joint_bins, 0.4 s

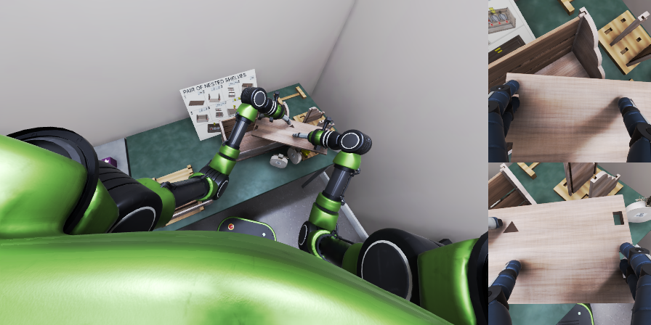R joints 8 3 123 46 -95 92, 556 -195 234, 52 2 -85, -6 -100 -6, 126, tips 0 -72 145, 12 71 147, -12 71 147. L joints -17 22 99 38 -86 100, 638 -18 232, 44 -12 -89, -12 -99 7, 126, tips 0 72 146, 12 -71 147, -12 -71 147. Torso joints 678. Base. Camera 93 13 861, 41 9 -91, 21 -98 0

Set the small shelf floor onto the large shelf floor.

128 128 128 128 128 128 255 128 128 128 128 128 128 128 128 128 128 128 128 128 128 128 254 128 128 128 128 129 128 128 129 129 128 116 135 125
